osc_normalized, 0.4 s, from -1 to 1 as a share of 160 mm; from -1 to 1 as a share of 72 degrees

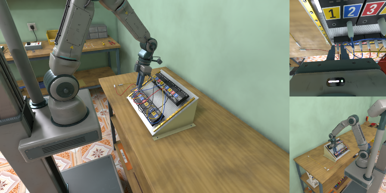R 433 76 114, -23 0 -97, 1 -100 0, 17. Base. Camera 124 -675 564, 35 76 -55, 91 -41 1

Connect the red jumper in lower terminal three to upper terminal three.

[0.073, 0.057, 0.465, 0.004, -0.034, 0.081, 0.69, 0.000, 0.000, 0.000]
